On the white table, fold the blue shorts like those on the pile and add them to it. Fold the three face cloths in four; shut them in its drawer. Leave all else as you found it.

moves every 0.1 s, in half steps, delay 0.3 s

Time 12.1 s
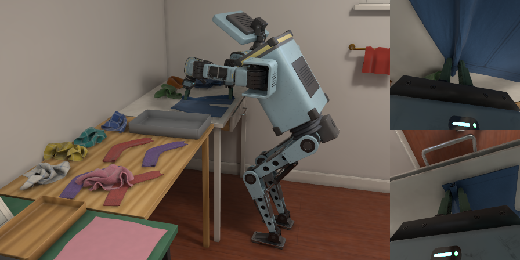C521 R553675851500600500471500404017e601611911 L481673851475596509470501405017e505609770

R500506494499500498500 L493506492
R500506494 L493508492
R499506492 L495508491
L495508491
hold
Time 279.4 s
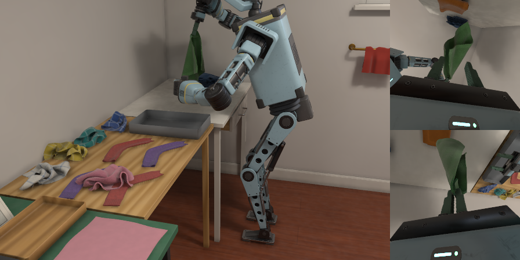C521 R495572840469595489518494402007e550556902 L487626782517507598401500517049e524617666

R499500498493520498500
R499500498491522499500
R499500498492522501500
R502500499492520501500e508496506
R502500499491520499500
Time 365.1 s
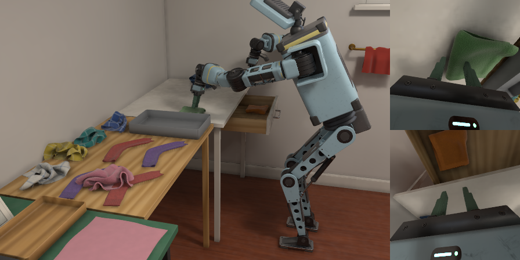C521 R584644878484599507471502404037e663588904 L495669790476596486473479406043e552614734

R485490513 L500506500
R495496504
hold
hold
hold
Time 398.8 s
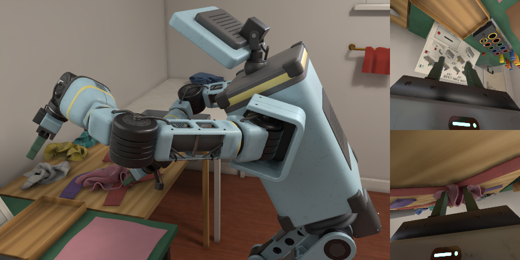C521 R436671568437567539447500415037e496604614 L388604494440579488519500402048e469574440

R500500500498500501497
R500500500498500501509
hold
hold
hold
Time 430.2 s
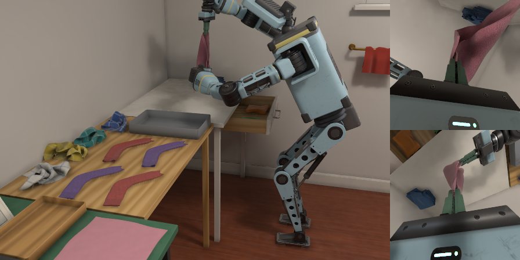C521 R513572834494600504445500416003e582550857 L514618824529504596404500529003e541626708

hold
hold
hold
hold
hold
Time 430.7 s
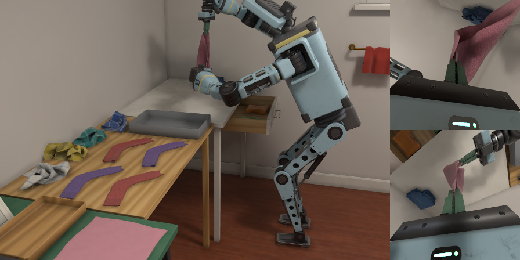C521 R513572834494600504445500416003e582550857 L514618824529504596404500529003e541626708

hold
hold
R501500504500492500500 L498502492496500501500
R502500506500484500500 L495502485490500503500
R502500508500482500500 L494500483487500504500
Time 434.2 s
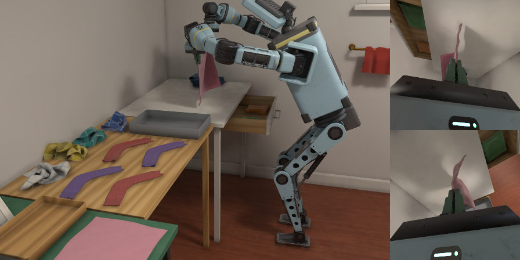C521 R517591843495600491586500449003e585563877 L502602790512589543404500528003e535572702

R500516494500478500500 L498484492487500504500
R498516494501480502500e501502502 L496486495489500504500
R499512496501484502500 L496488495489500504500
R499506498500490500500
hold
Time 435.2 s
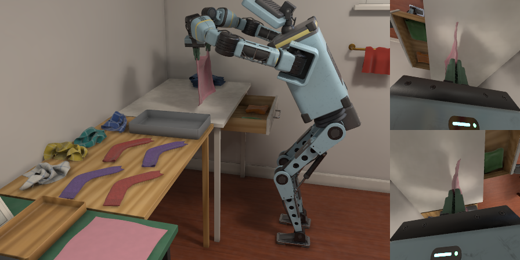C521 R516597841497599490596500472003e584566877 L501597788508595529404500527003e536566708

hold
hold
hold
hold
hold
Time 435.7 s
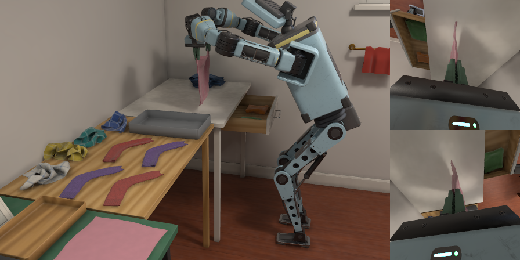C521 R516597841497599490596500472003e584566877 L501597788508595529404500528003e536566708

hold
hold
hold
hold
hold
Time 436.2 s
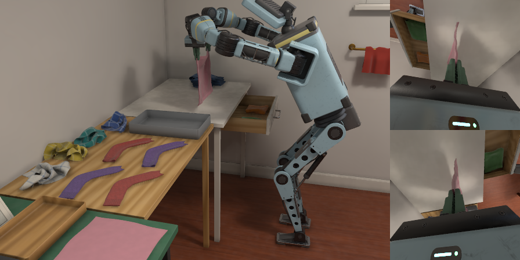C521 R516597841497599490596500472003e584566877 L501597788508595529404500527003e536566708

hold
hold
hold
hold
hold
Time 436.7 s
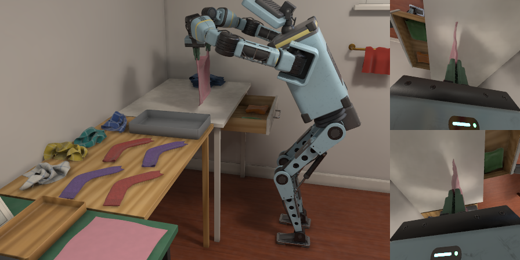C521 R516597841497599490596500472003e584566877 L501597788508595529404500527003e536566708

hold
hold
hold
hold
hold
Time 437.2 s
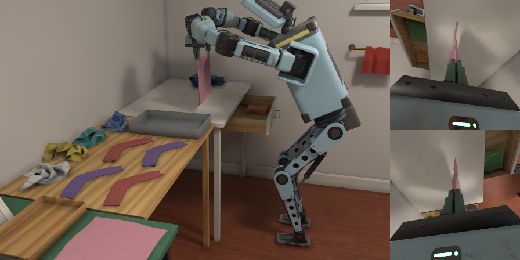C521 R516597841497599490596500472003e584566877 L501597788508595529404500527003e536566708

R492520502 L492510501
R487538506 L484520501
R487544506 L485524501497502499500
R493540504498500501500 L494522500
R506534500 L506522498500500500500
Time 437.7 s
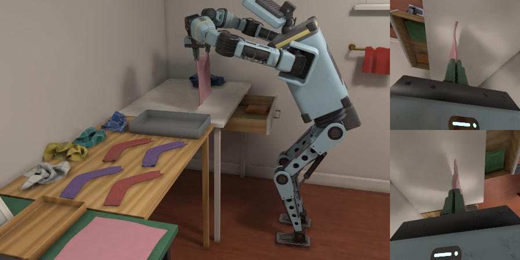C521 R515601842497599490596500472003e584568877 L499599788508595529404500527003e535567709

R518528496 L517522494
R529524491 L529522491
R537522490 L539524490e501506464
R541522489 L542524488e503504463
R542522488 L541524489e503506465
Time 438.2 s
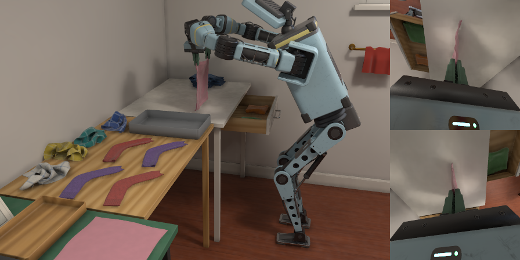C521 R518610841497599490596500472003e586574882 L502606787508596528404500528003e535570706

R538526488 L538526488
R534522489 L536522488
R535526491 L534526489
R535524491 L535524491
R532526489 L533524491
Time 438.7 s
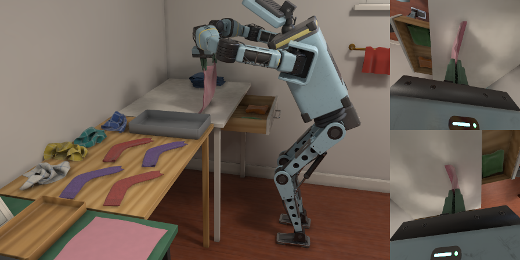C521 R529616838497599490596500472003e591577889 L513612783508596528404500528003e536572696

R531526492e513508515 L533526491
R531528492e513506513 L530526490e505504484
R529528493 L529528491
R527528491 L527528491
R525534492 L527534491
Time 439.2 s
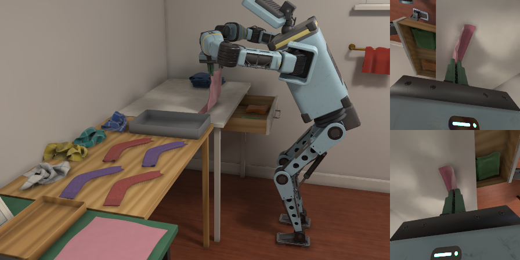C521 R538624835497599489596500472003e595580894 L522620781508596528404500528003e536575691

R523534494 L525532492
R523536494 L523534494
R523536493 L523536494
R521536493 L521538493
R519538494 L521538493
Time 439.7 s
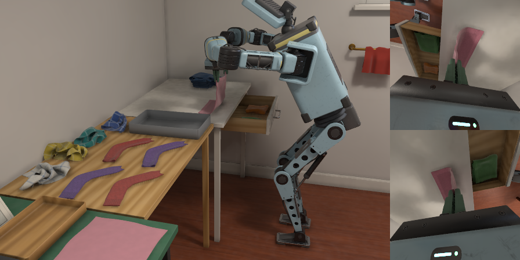C521 R545633833497599489596500472003e598585897 L529628779508596528404500528003e537579687

R517536494 L517536494e501512496
R511524496e503504501 L511522496e501502496
hold
L500500500
hold
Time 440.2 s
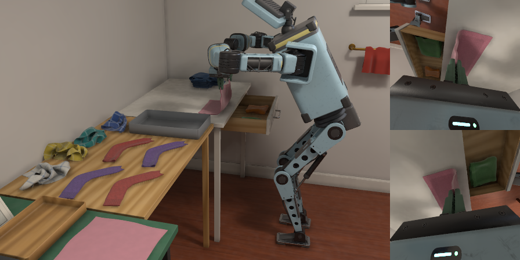C521 R550642832497599489596500472003e599589898 L534638777508596528404500528003e537582685

hold
hold
hold
hold
R487508504500498494500 L486506502498500494500
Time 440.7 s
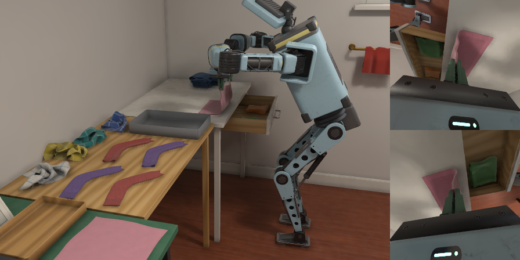C521 R549642832497599489596500472003e599589898 L534638777508596528404500528003e537582685

R475514506498498488500 L470514505496498489500
R468518506498498486500 L464520505496498487500
R468518504498498488500 L464520505496498489500
R470520504498498488500 L466518505496498489500
R470518505496498489500 L466518505496498489500
R470518505496500489500 L468520504496500489500
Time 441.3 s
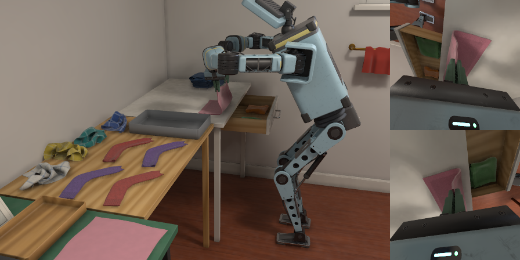C521 R543645833506599488596491474003e595591894 L527641779517595525404510527003e536585689

R470518505496500489500 L468520504498500488500
R472520505498500486500 L466522505498500488500
R472518505496500487500 L468524504496500487500
R475520506496500489500 L470524504496500489500
R477522506497500490500 L472526505496500489500e497512535
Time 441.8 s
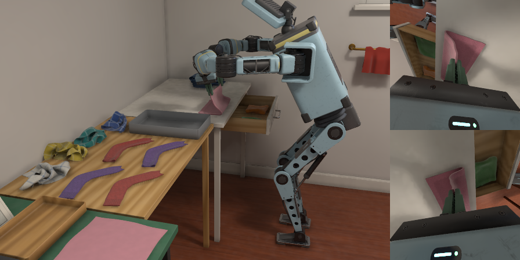C521 R535651834518597485594478475003e588594887 L517647780527593523406521526003e534590696

R478524503499500490500 L474528504496500489500
R478526503499500490500 L475530502497500490500
R480528502497500490500 L479534500497500490500
R484532503497500490500 L482536502497500490500
R486532502497500490500e483512466 L484536503497500490500
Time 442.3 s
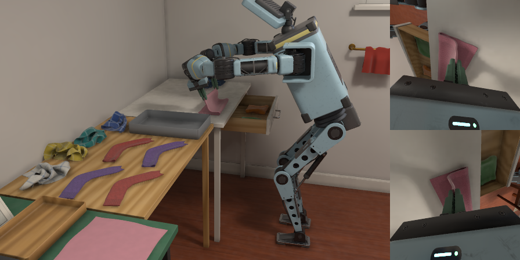C521 R529657836529594482591468475003e582598879 L510654781538590520409533525003e533595707

R488534502498500492500e483510468 L484536503498498492500
R488536502500500494500 L488540502498498494500
R492536502500500494500 L492538501498500494500
R496520501499500496500 L496522501
hold
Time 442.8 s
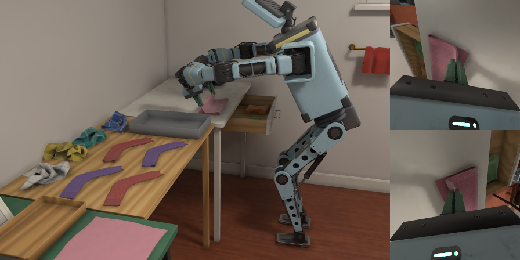C521 R525666836536591480588459476003e577603869 L505665781545587518412541524003e534602717

hold
L499500498
hold
R496500501499500496500
R492500502498502494500 L500500500
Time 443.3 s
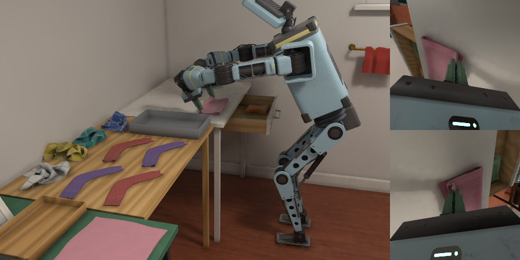C521 R524669836538590480588458477003e577604867 L505668782546587518412542524003e534604720

R490502503498502492500 L498502501499500498500
R490500503498500492500 L496502501
R490500503499500492500
R490500503499500492500 L498500501
hold
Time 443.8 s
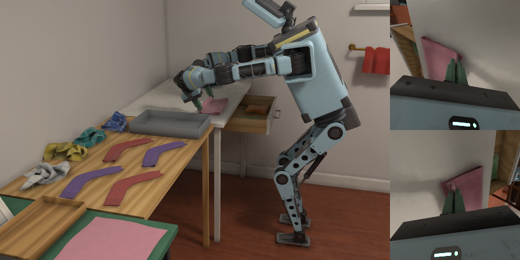C521 R522669837542588477585453477003e574605860 L504668782547587517413543524003e534604721

hold
L501500502
hold
hold
R500500500500500500519 L499500498500500500519
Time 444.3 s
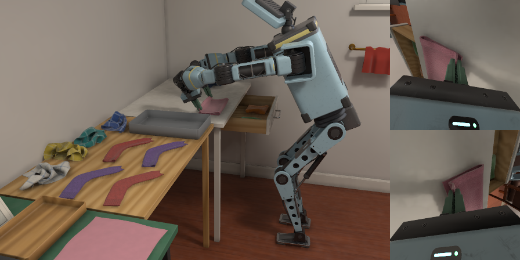C521 R521669838545586477583450477003e572605853 L504668782547587517413542524003e534604721

hold
L500500500
hold
hold
hold
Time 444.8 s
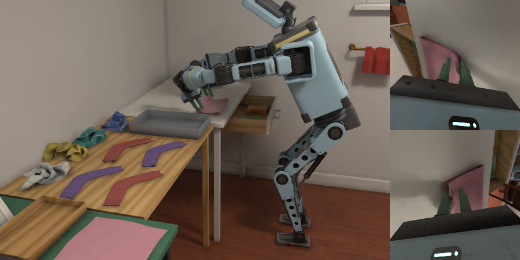C521 R521669838545586477583450477022e572605853 L504668782547587517413542524022e534604721

R484496503501500508503 L487496504502500506503
R467490509502500518505 L473492509504500513506
R459486511506500525500 L466488511506500519500
R460486513507500529506 L467484509506500523500
R470482510507500529500 L476478504506500523500e495472464
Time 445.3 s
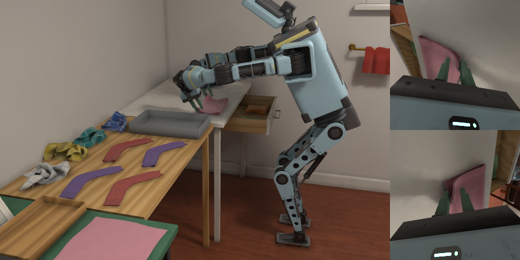C521 R518668839540589478587456477027e572604854 L501667783543588519411538524028e534604722

R485476507509500527505 L485474499507500523505e493468452
R494470506509500527500 L489470497507500523500
R496464508507500527506 L491464497506500523503
R497458509507500527500e530466560 L490458495506498523500
R499456509506500523500 L492458494507500521500
